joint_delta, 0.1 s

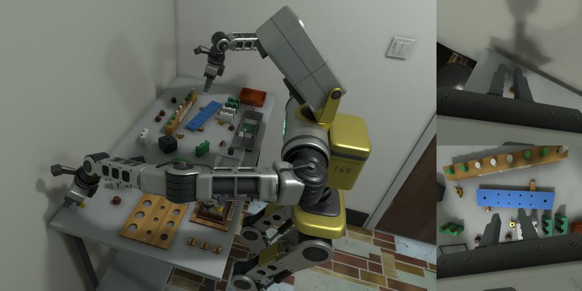R joints 131 71 -122 107 -83 83 33, 438 -360 172, 21 0 -98, 0 -100 0, 32. L joints 91 20 -117 41 -93 44 42, 728 262 47, 58 11 -81, 19 -98 0, 16. Torso joints 385. Base. Camera 179 792 833, 13 -76 -64, -97 -22 6

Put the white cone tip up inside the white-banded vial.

L500500500500500500500497 B500500500
